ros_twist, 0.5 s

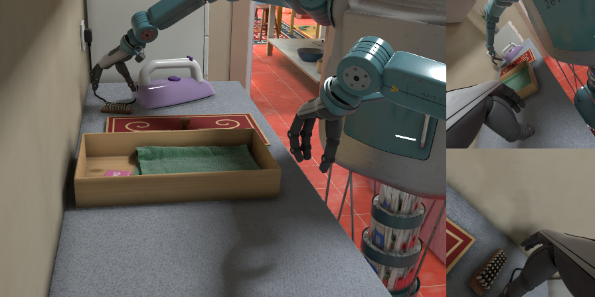R 241 -836 927, -20 -17 -97, 66 -75 0, 96, tips 15 -12 123, 21 106 124, 4 106 125. L 384 0 1022, 0 0 -100, 26 97 0, 37, tips 16 -21 124, 21 -72 125, 4 -72 125. Base. Camera 1105 478 1404, -66 -64 -40, -71 70 4

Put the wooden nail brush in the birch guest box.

right_twist: {linear: {x: 0.006, y: 0.035, z: -0.087}, angular: {x: 0.00, y: -0.01, z: -0.13}}
right_gripper: {position: 0.096}
right_thumb: {thumb_x: 0.000, thumb_y: 0.000, thumb_z: 0.000}
right_index: {index_x: 0.000, index_y: 0.000, index_z: 0.000}
right_middle: {middle_x: 0.000, middle_y: 0.000, middle_z: 0.000}
left_twist: {linear: {x: 0.000, y: 0.000, z: 0.000}, angular: {x: 0.00, y: 0.00, z: 0.00}}
left_gripper: {position: 0.037}
left_thumb: {thumb_x: 0.000, thumb_y: 0.000, thumb_z: 0.000}
left_index: {index_x: 0.000, index_y: 0.000, index_z: 0.000}
left_middle: {middle_x: 0.000, middle_y: 0.000, middle_z: 0.000}
cmd_vel: {linear: {x: 0.000, y: 0.000}, angular: {z: 0.000}}
